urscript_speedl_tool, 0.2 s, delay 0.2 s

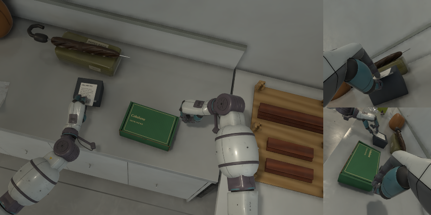R 226 1178 502, 0 100 0, -89 1 46, 0, tips 21 50 153, 30 64 155, 6 63 154. L -235 1260 603, 8 65 76, 2 76 -65, 0, tips 22 -43 154, 24 -72 155, 8 -54 93. Base. Camera 1342, 8 90 42, 100 -9 0

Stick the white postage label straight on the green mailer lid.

speedl(in_tool([0.000, 0.000, 0.000, 0.00, 0.00, 0.00]), a=5) # right
rq_move(255) # right
set_thumb([0.000, 0.000, 0.000]) # right
set_index([0.000, 0.000, 0.000]) # right
set_middle([0.000, 0.000, 0.000]) # right
speedl(in_tool([0.000, 0.000, 0.000, 0.00, 0.00, 0.00]), a=5) # left
rq_move(255) # left
set_thumb([0.000, -0.013, -0.004]) # left
set_index([-0.004, -0.021, 0.001]) # left
set_middle([0.000, 0.000, 0.000]) # left
set_base([0.000, 0.000, 0.00])
